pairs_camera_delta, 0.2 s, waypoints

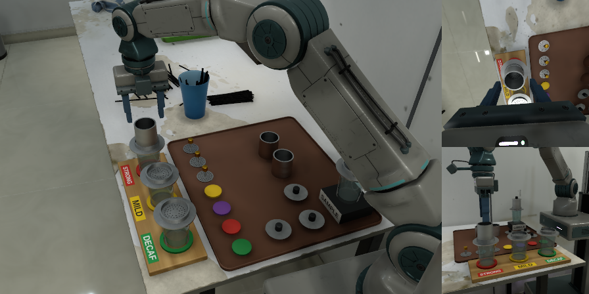R -175 -76 976, -2 78 63, 96 -17 24, 62. Camera 743, 2 -78 -63

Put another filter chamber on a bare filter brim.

position x=+19 y=-17 z=-6 rotation rx=-0.2 ry=-0.1 rz=+0.1
